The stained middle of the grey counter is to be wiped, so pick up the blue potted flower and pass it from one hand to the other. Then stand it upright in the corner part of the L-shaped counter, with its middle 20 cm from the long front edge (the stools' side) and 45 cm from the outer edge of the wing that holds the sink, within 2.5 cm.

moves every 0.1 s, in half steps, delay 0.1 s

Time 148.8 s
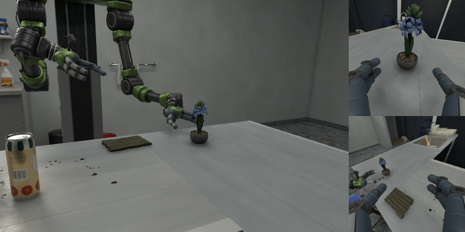C513 R436518466586542471468500405086t500448645i512551647m488551647e349531537 L518569506550525417415500448110t500564645i512437647m488437647e441546621

L482478529
L490488515
hold
hold
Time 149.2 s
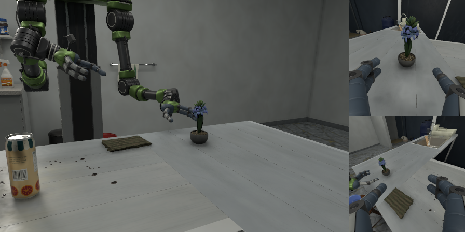C513 R436518466586542471468500405086t500448645i512551647m488551647e349531537 L515566511551524417415500448110t500564645i512437647m488437647e438547624

hold
hold
hold
hold
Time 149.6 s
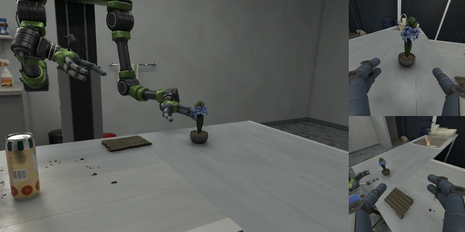C513 R436518466586542471468500405086t500448645i512551647m488551647e349531537 L515566511551524417415500448110t500564645i512437647m488437647e438547624

hold
hold
hold
hold
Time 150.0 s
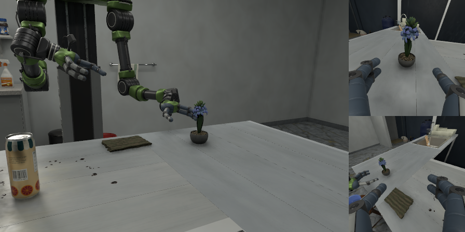C513 R436518466586542471468500405086t500448645i512551647m488551647e349531537 L515566511551524417415500448110t500564645i512437647m488437647e438547624

done
